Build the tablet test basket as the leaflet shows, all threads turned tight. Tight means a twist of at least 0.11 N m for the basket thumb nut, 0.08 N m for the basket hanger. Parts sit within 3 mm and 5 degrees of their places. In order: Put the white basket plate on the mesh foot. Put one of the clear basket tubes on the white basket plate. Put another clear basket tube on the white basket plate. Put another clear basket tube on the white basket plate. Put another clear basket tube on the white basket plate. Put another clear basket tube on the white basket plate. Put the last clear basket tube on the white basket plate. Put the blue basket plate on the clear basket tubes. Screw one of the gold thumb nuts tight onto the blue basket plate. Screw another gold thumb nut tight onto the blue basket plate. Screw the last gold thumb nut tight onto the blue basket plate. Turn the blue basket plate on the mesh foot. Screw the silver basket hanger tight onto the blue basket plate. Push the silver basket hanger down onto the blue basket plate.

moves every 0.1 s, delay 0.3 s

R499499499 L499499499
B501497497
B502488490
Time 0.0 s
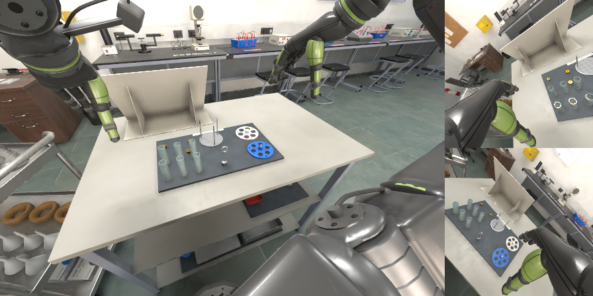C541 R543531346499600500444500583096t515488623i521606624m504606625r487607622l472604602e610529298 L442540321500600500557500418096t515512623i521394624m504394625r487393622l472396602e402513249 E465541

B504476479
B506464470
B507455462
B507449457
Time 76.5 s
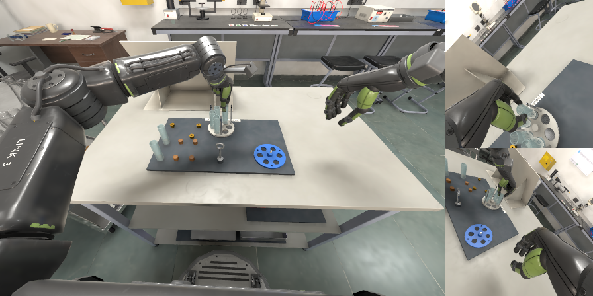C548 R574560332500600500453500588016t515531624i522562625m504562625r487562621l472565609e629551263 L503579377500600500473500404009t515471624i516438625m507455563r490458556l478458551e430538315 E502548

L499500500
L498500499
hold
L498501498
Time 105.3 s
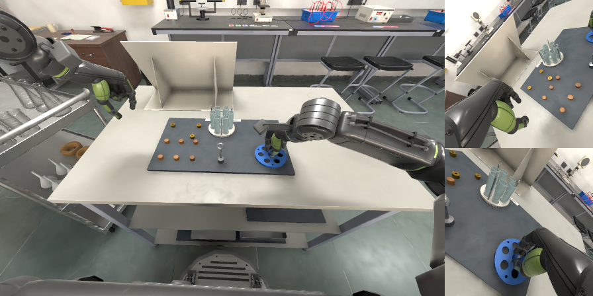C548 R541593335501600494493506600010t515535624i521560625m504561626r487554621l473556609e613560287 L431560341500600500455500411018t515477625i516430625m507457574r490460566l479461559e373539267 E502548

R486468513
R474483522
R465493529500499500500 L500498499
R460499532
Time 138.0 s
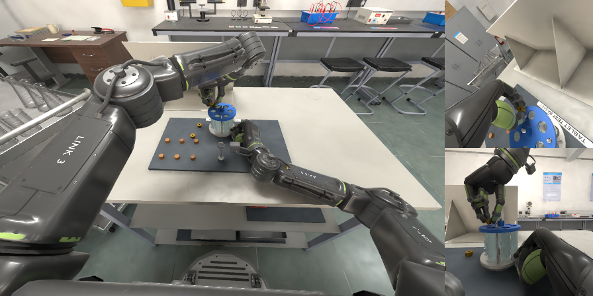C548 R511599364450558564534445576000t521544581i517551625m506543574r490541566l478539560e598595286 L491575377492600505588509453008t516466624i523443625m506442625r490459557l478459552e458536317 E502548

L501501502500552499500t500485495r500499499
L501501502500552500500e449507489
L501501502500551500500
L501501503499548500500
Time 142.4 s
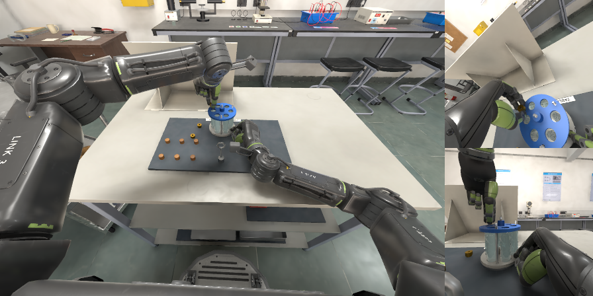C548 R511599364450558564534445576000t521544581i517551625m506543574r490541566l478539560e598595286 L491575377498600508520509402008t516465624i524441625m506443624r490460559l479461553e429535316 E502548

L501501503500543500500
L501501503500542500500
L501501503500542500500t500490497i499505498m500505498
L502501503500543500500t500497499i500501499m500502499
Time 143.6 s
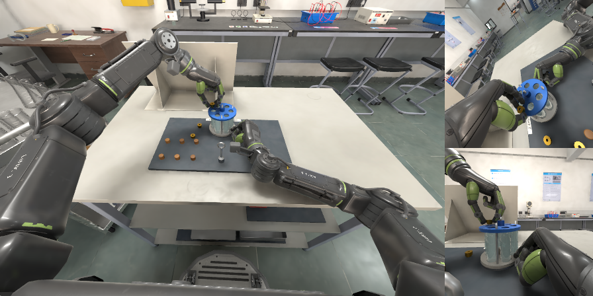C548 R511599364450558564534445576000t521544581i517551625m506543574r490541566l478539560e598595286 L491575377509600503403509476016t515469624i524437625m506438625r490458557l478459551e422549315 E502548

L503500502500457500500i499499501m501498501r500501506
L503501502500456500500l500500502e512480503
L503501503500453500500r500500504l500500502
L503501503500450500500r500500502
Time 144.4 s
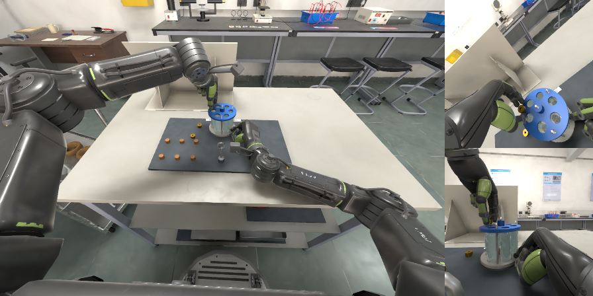C548 R511599364449558564534445576000t521544581i517551625m506543574r490541566l478539560e598595286 L491576377500600509498509400020t515471624i523436626m507435626r490460565l478461557e422538314 E502548

L503502502499452501500t500496501i500506500m500506500e559502501
L503502502499457501500t500495500
L502502502499463501500t500494500i500506500m500506500
L502503502499478501500t500499500i500506500m500506500
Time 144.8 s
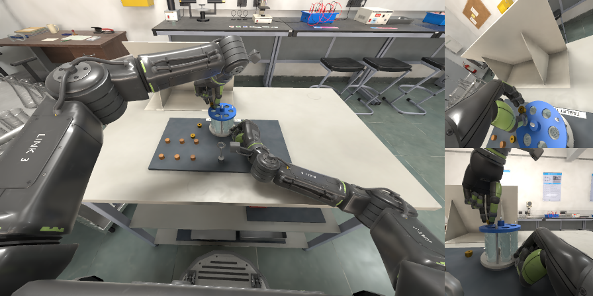C548 R511599364450558564534445576000t521544581i517551625m506543574r490541566l478539560e598595286 L491575378495600507567509427020t515471624i523436626m507436626r490460566l479461560e445535318 E502548

L502502502500492500500i500501499m500506499
L502502502500499500500t501493498i499504498m500503498
Lt502485496i499506497m499504497r500500497l500500498
L502502503499503500500t502480493i498510497m499507496
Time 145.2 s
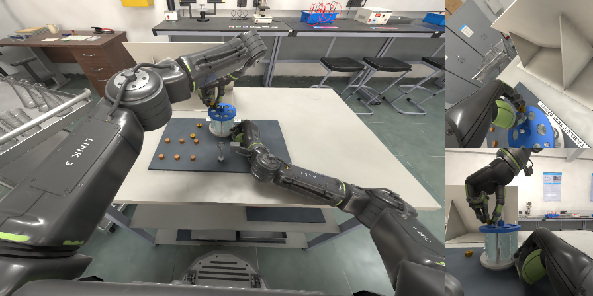C548 R511599364449558564534445576000t521544581i517551625m506543574r490541566l478539560e598595286 L491575377492600503595509469011t514468625i524442627m507442626r490460566l479461560e466537316 E502548

L502502503499516500500t502484495r500500497l501500497
L502501504500531500500t501488496i498508497m500506497r500500497l501499497e456491506
L501501503500541500500t501487496i498509497m500507497r500500497e445489504
L501501502499547500500t501488496i498508497m500506497r500500497l500500498
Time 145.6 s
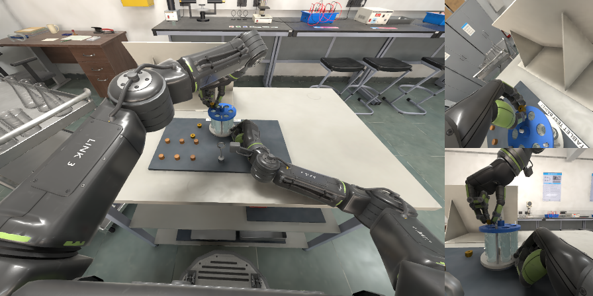C548 R511599364450558564534445576000t521544581i517551625m506543574r490541566l478539560e598595286 L491575377492600503595509469008t515466625i524442626m506443626r490460564l479461558e465537316 E502548

L501501502499550500500t501486495r500500497l500500498
L501501502500551499500t501485495i498509497m499507497l500500498e442501493
L501501502500551499500t501487496i498508497m499506497r500499497l500499498
L501501502499551500500t501485495i498509497l500499498
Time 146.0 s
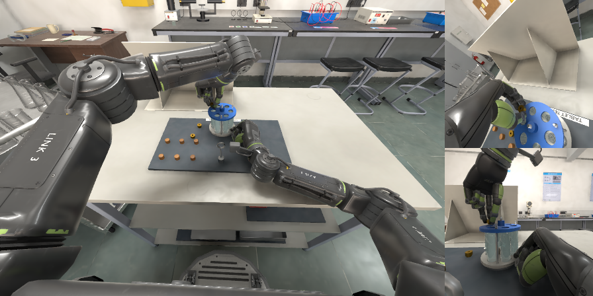C548 R511599364450558564534445576000t521544581i517551625m506543574r490541566l478539560e598595286 L491575378494600507564509423008t515466625i524442626m506443625r490460561l479460555e444534317 E502548

L501501502499551500500t501483494i498510496m500507496
L501501502500548499500i498511496r500499499l500499499
Ri499502500 L502501503500545499500l500499499
L502501503500543499500t500486496i498509497m500506498r500499499
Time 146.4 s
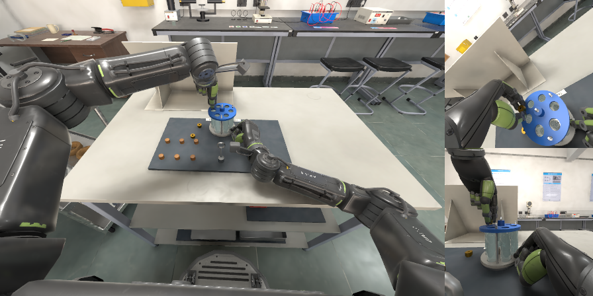C548 R511599364450558564534445576000t521544581i517551625m506543574r490541566l478539560e598595286 L491575377500600509493509401008t515466624i524442626m505443625r490459558l478459552e422537314 E502548

L501501503500542500500t500485495m500507497
L501502503500543500500t500492498i499504499m500503499
L502501503499544500500t501500500i500500499m500500499
L502502502500538500500t500502500i500498500m500498500r500500501
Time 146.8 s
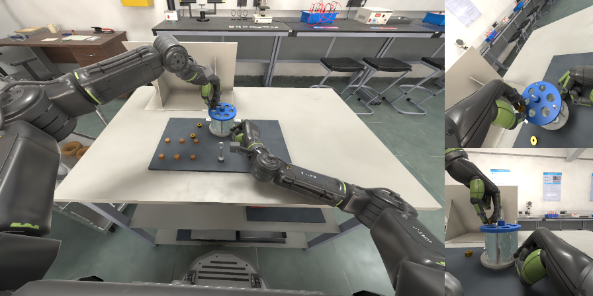C548 R511599364450558564534445576000t521544581i517551625m506543574r490541566l478539560e598595286 L491575377506600507432509427007t515466624i524443626m506443625r490458557l478458551e414544312 E502548

L502502502500522500500t500504500i500496500m500496500
L502502502500500500500t500505499i500493500m500494500r500501502l500501501
L502501503500477501500i500495500m500494500r500501504l501502505
L501501503500462501500t500501500l500501503
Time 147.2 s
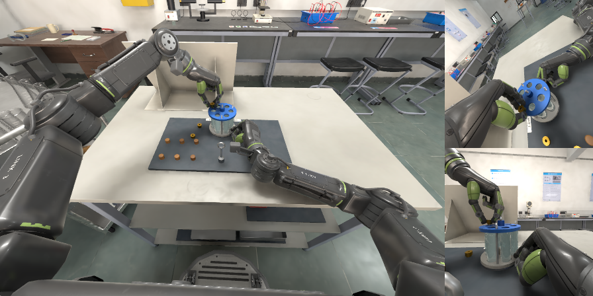C548 R511599364450558564534445576000t521544581i517551625m506543574r490541566l478539560e598595286 L491575377509600502403509478011t516468625i524441626m506442625r490458556l478458551e423549316 E502548

L502500503500457500500m500499500l501501506
L503501502500457500500r500501505
L503500502500458500500
L503500502500457500500r500500504e507479501
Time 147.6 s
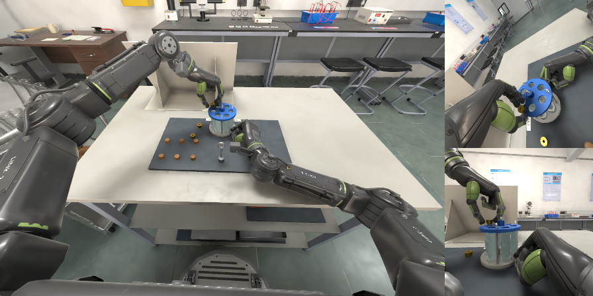C548 R511599364450558564534445576000t521544581i517551625m506543574r490541566l478539560e598595286 L491575377508600504411509455022t515472624i524435626m506435625r490459560l478460554e418549314 E502548

L503501502499454500500l500501501
L503501503499451500500
L503501503500449500500e539485510
L503501503500448501500
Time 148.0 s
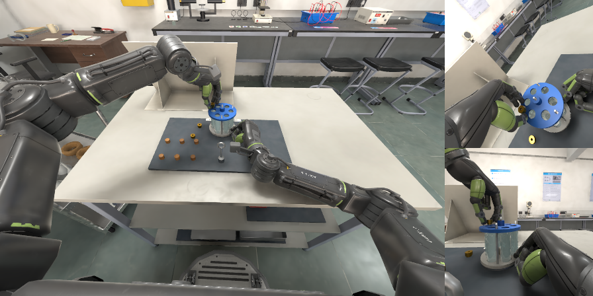C548 R511599364450558564534445576000t521544581i517551625m506543574r490541566l478539560e598595286 L491575377504600508454509411021t515471624i524435626m506435625r490460565l479460559e415542312 E502548

L503501503500447501500
L503502503499448501500e559496506
L502502503499450501500t500495500i499506500m500505500
L502501502499455500500
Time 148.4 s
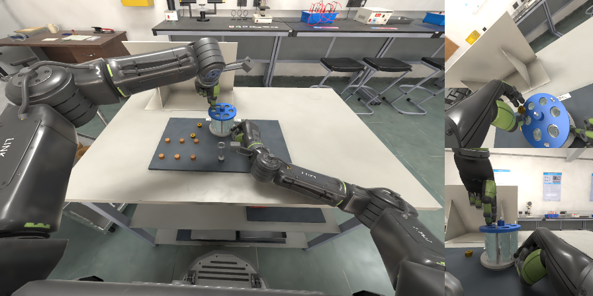C548 R512599364450558564534445576000t521544581i517551625m506543574r490541566l478539560e598595286 L491575378498600509526509404021t515471624i524435626m506435625r490460566l479461559e431535316 E502548

L502503502499461500500t500495500i500507500m500505500
L502503503499470501500t500501500i500507500m500505500
L502502503499484501500i500507499m500505500
Lt500495499i499502499m500501500
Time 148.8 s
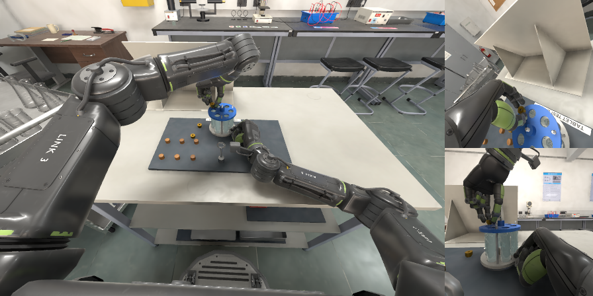C548 R511599364450558564534445576000t521544581i517551625m506543574r490541566l478539560e598595286 L491575378493600506583509445014t515469625i524439626m506439625r490460566l479461559e455536317 E502548

Lt501487497i499503498m500502498r500500498l500499499
L503502502500500500500t502483495i499504498m500503497r500500497l501500497
Lt502486496i499506498m500505497l501500497
Lt502487496i498508497m500507497r500500497l501499497
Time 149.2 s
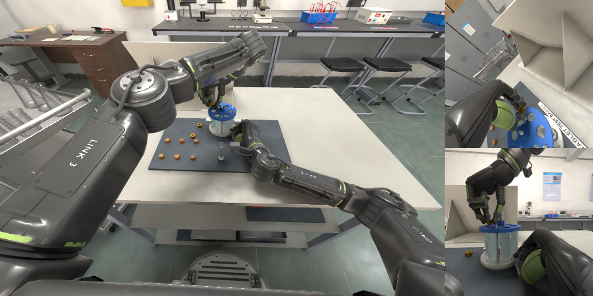C548 R511599364450558564534445576000t521544581i517551625m506543574r490541566l478539560e598595286 L491575378492600503595509470011t515470625i524444626m506443626r490460566l479461559e467538316 E502548

Lr499500497l501500497
Lt502487496l500500498
L501500503t502486496r500500497l500500498
Ri499501500 Ll500500498
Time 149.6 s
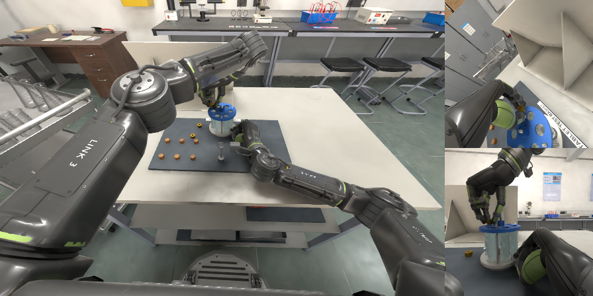C548 R511599364450558564534445576000t521544581i517551625m506543574r490541566l478539560e598595286 L491575378492600503595509470008t515466624i524443626m506441625r491460563l479461556e467538316 E502548

Lt502485495r500499497l500499498
Li498508497l500499498
Lt502484495
L501501503499501500500m500507497r500499499l500499499
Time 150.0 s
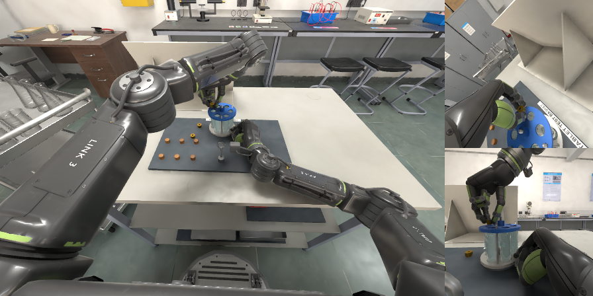C548 R511599364450558564534445576000t521544581i517551625m506543574r490541566l478539560e598595286 L491575378492600503595509470008t515466625i524444625m506442625r490460559l479460553e467538316 E502548

L501501503499512500500t503483495i498509497
L501500503500526500500t503482494m499508497r500499499l500499499e459491506
L501500502500534500500r499499499
L501501502500541500500
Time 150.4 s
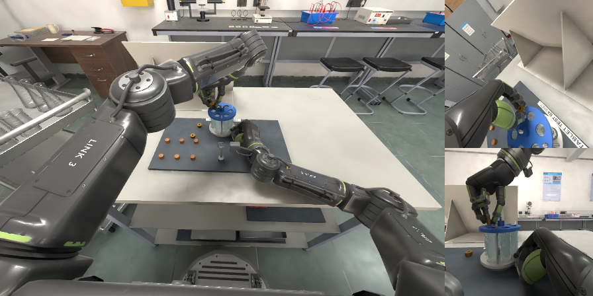C548 R511599365450558564534445576000t521544581i517551625m506543574r490541566l478539560e598595286 L491575378492600503594508468008t515466624i524444625m506442625r490459557l478459551e466538316 E502548

L501501502500548500500t500482493i498510496m500506497r500499499
L501500502500551500500e441499495
L501500502500552500500
L500500502499552500500e448507489
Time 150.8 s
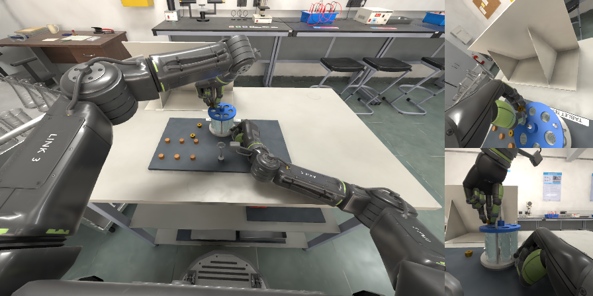C548 R511599365450558564534445576000t521544581i517551625m506543574r490541566l478539560e598595286 L491575378494600507564509424007t517466625i524443626m505444625r490458556l478458551e447535318 E502548

L500501502499552499500t498483494
L501500503500550499500
L501500503500547499500
L500500503500545499500
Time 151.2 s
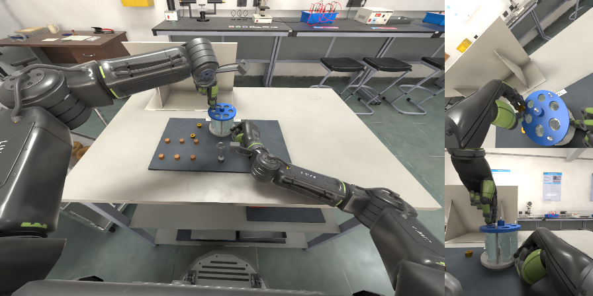C548 R511599364449558564534445576000t521544581i517551625m506543574r490541566l478539560e598595286 L491576377500600508494508401007t517465624i524443626m506443625r490457556l478458550e424537315 E502548

L500501503500543499500
L501501503500542499500t500488497i498507498m500505498
L501500504500544499500t500497499i499502499m500502499
L501501504500544499500t500501500i500499500m500499500
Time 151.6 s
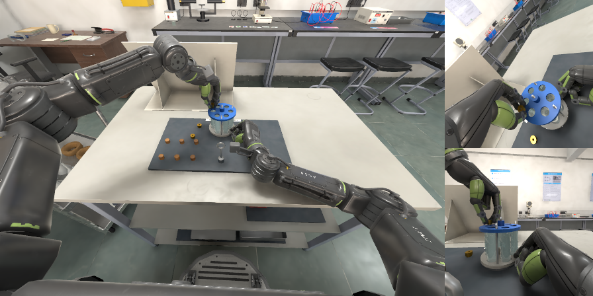C548 R511599364449558564534445576000t521544581i517551625m506543574r490541566l478539560e598595286 L491576377505600506433508427007t516465624i524443626m506442625r490457556l478458550e414544312 E502548

L502501503500531499500t500503500i500497500m500497500
L502501502500512500500t499505500i500494500m500494500r500500501
L502501502500487501500t499505500i500493500m500494500r500501502l500501501
L502501503500467501500t499503500i500496500r500502506l501502505
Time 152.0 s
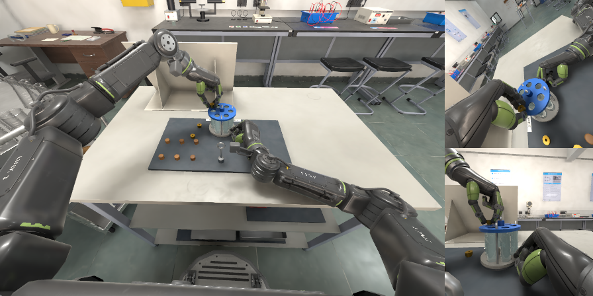C548 R511599364449558564534445576000t521544581i517551625m506543574r490541566l478539560e598595286 L491575377509600502403509479010t516467624i524441626m505442625r490457556l478458550e421550315 E502548

L501501503500458500500t499500500m501498500r500501504l500501504
L502501502500458500500m501500500r500501506l501501506
L503501502499458500500r500501505
L503500502499457500500l501501504e502480499
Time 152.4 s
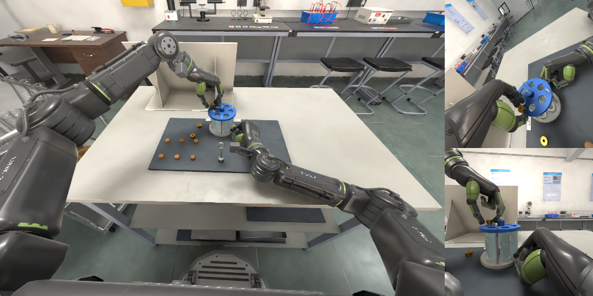C548 R511599364450558564534445576000t521544581i517551625m506543574r490541566l478539560e598595286 L491575377508600505411509455021t515472625i524435626m506435625r490459560l478460553e419550314 E502548

L503500502500456500500l500500502
L503501502500453500500r500500501
L503501503500450500500e535483510
L503501503500448500500
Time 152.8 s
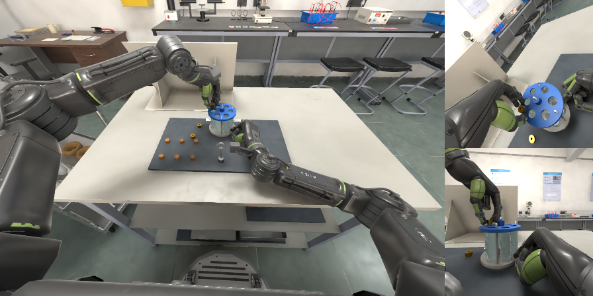C548 R511599364450558564534445576000t521544581i517551625m506543574r490541566l478539560e598595286 L491575377504600508455509411020t515471625i524435626m506435625r490460565l479461559e414543312 E502548

L503501503499448500500
L502502503499448501500
L502502503499448501500t500497500i499505499m500502500e562497505
L503503502499452501500t500494500i499507499m500505500
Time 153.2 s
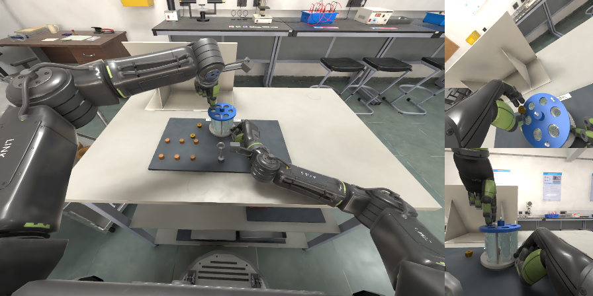C548 R511599364449558564534445576000t521544581i517551625m506543574r490541566l478539560e598595286 L491575377498600509526509404020t515471625i524435626m506435625r490460566l479461559e427537316 E502548

L503502502499458501500t500499500i500507500m500505500e556498495
L502502503499464501500i500505500m500505500
L502501503499477500500i500505500m500505500
Ri499502500 L502502502499490500500i500506500m500505500
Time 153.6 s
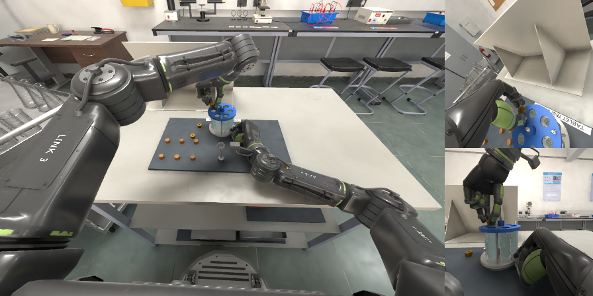C548 R511599364449558564534445576000t521544581i517551625m506543574r490541566l478539560e598595286 L491575378493600505583509445014t515469625i523440625m506439625r490460566l479461559e451536318 E502548

Lt501495499i499502499m500502499
Lt501489497i499504497m499504497r500500498l500500499
L503502502500502500500t502482495i498507496m499506496r500500497l501500497
L502501503500513500500t501487496i498507497
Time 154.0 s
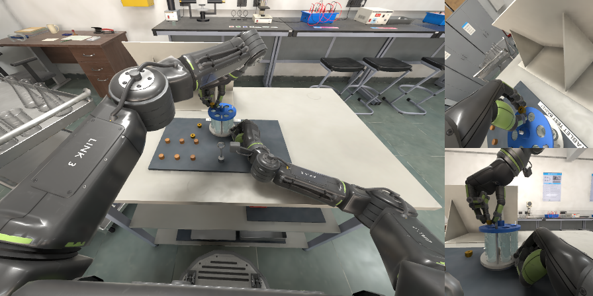C548 R511599365450558564534445576000t521544581i517551625m506543574r490541566l478539560e598595286 L491575378492600503595509471011t515470625i524444626m507443626r490460566l479461559e467536315 E502548

L501501503500526500500t501490497m500505498r500500497l501499497
L501501503500534500500r500500497e451489504
L501500503499541500500i499507498l500500498
L501501502499547500500t500488497m500505498r500500497l500500498
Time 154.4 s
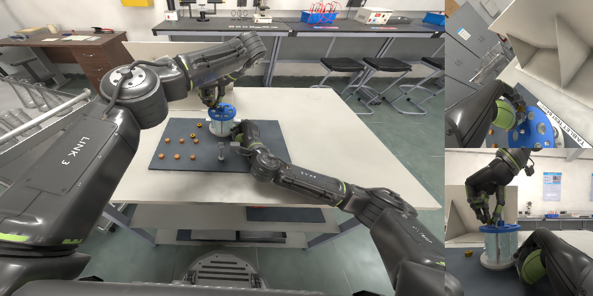C548 R511599365450558564534445576000t521544581i517551625m506543574r490541566l478539560e598595286 L491575378492600504591509459008t515467624i524444625m506443625r490460563l479461557e463536316 E502548

L501501502500551500500t500486496l500500498e441499495
L501501502500552499500t500485495i498508497m500506497r500499497l500499498
L500501502499552499500t500484495m500507497l500499498
L500501502499551500500r499499498e456512489
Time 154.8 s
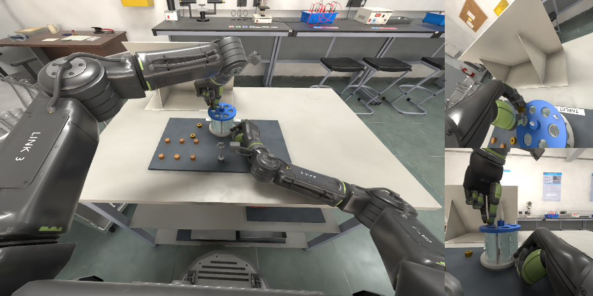C548 R511599364450558564534445576000t521544581i517551625m506543574r490541566l478539560e598595286 L491575378496600508548509413008t515467624i524444625m506443625r491460559l479460554e441533317 E502548

L501501503500548500500i498509497r499499499l500499499
L501501503500545499500
L500501503500543499500
L500501503500542499500t500485495r500498499
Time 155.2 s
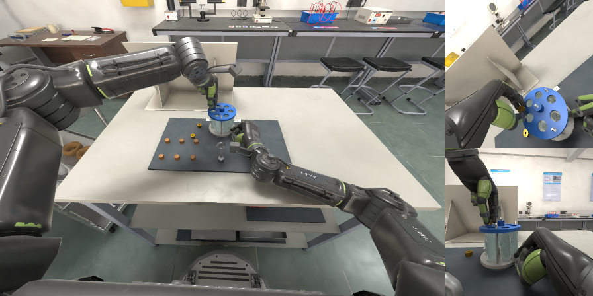C548 R511599364449558564534445576000t521544581i517551625m506543574r490541566l478539560e598595286 L491576377501600508475508403008t515466624i524444625m506443625r490459557l479459552e420536313 E502548

L500501504500542500500t500489496i498507497m499506497r500499499
L501501504500543500500t500496499i499502499m500502499r500501500
L501502504500544500500t500501500i500499500m500499500e532517513
L501502503500532500500t500503500i500497500m501496500
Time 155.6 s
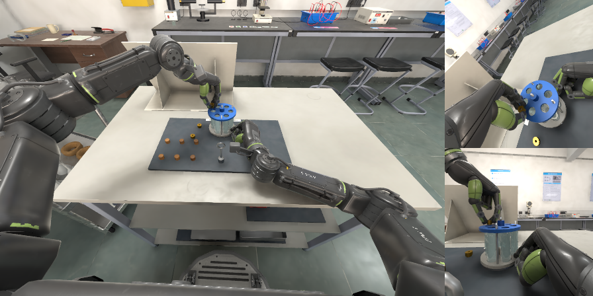C548 R511599364449558564534445576000t521544581i517551625m506543574r490541566l478539560e598595286 L491576377507600506423509437008t515466624i524444626m506443625r490457556l478458551e413544312 E502548

L501502502499514500500t499505500i500496500m500495500
L502501502499490501500t499505500i500492499m500493500r500501502l501502502
L502501503500469501500t500502500i500494500m500494500r500501506l500501503
L502501503500458501500t500499500i500497500m500498500l501502506
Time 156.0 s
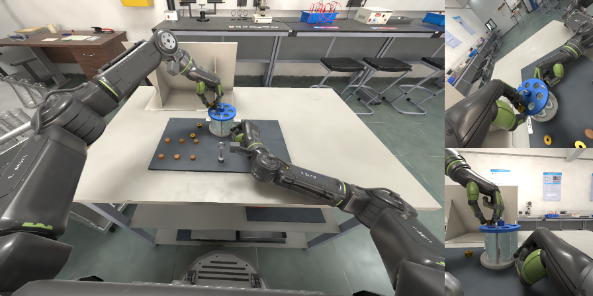C548 R511599364450558564534445576000t521544581i517551625m506543574r490541566l478539560e598595286 L491575377509600502402510483013t516469624i524441626m506440625r490459556l478458551e424550316 E502548

L502501502500457500500l500501505
L503500502500457500500t500499500r500500502l500500503e490477494
L503500502500458500500r500500502l500500502
L503500502500458500500r500500502e510476501
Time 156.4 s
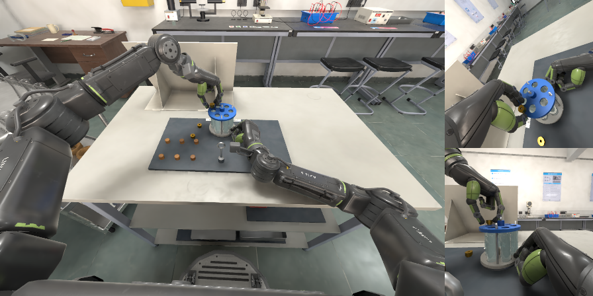C548 R511599364450558564534445576000t521544581i517551625m506543574r490541566l478539560e598595286 L491576377507600505419508442022t515472624i524435626m506434625r490460562l479460556e416549313 E502548

L503502502499456500500r500500502
L503501503499452500500r500500502l500500501
L503501504500449500500
L503501504500448500500e550489510
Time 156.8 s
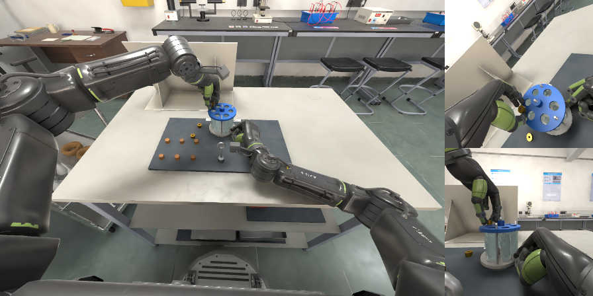C548 R511599364450558564534445576000t521544581i517551625m506543574r490541566l478539560e598595286 L491575377502600509468509406021t515471624i524435626m506435625r490460564l479461559e416539312 E502548

L502501503499448500500e557492509
L502501503499448501500
Ri500501500 L503502502499451501500i500506500m500505500
L503503502499457501500
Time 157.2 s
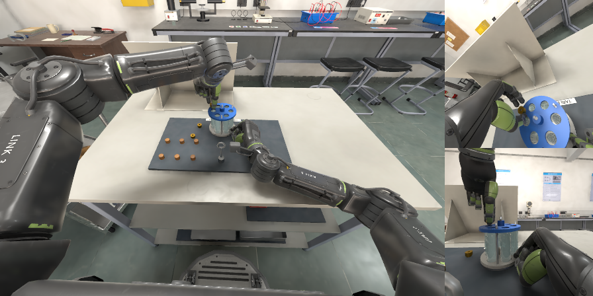C548 R511599364450558564534445576000t521544581i517551625m506543574r490541566l478539560e598595286 L491575378497600509540509409021t515471624i524435626m506435625r490460566l478461560e432534316 E502548

L502503502499462501500i500506500m500505500
L502502502499473500500i500506500m500505500
L502502502499488500500i500506500m500505500
Ri499501500 Li499507500m500501500
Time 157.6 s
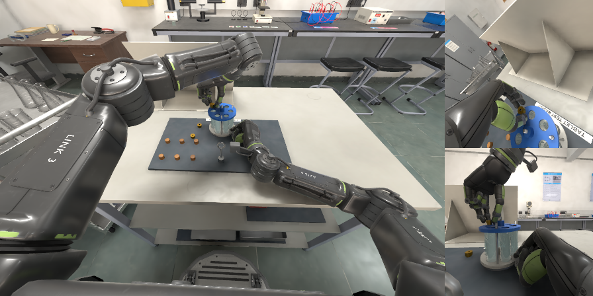C548 R511599364450558564534445576000t521544581i517551625m506543574r490541566l478539560e598595286 L491575378492600505589509454016t515471624i524440626m506439625r490460566l478461560e456535317 E502548

Lt500497500i499502499m500501499
Lt501491498i498504498m500504498r500499498l501500499
L503501502500510500500t501485496i498507496m499507497r500500497l501500497
L502501502500524500500t501489497i498507497m499506497e463490506
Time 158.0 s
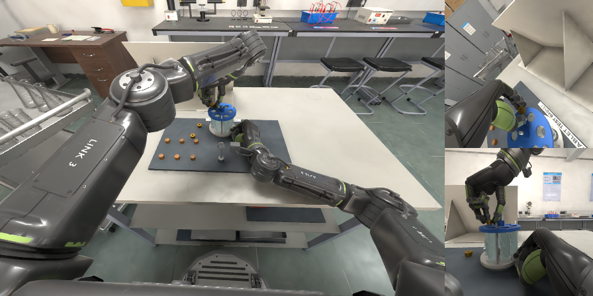C548 R511599364450558564534445576000t521544581i517551625m506543574r490541566l478539560e598595286 L491575378492600503595509471012t515471624i524445627m506442626r490460566l478461560e467537315 E502548

L501501502500533500500t501491497r500500497l501500497
L501501502499540500500r500500497
Ri499502500 L502500502499546500500t499491497m500504498l500500498
L501500502500550499500r500500497l500500498e440497495
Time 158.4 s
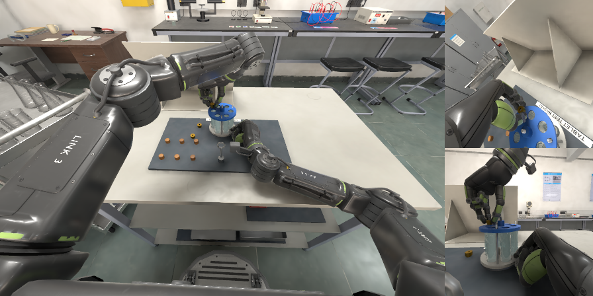C548 R511599364450558564534445576000t521544581i517550625m506543574r490541566l478539560e598595286 L491575378492600505586509450008t516468624i524445626m506443625r490460563l479460557e459536317 E502548

L501500502500551499500t499489497i499508497m500505498l500500498
L501501502500551500500t499487496m500506498r500499497l500499498
L501501502499552500500t499486495i498509496m500506497l500499498e455511489
L500500502499549499500l500499498
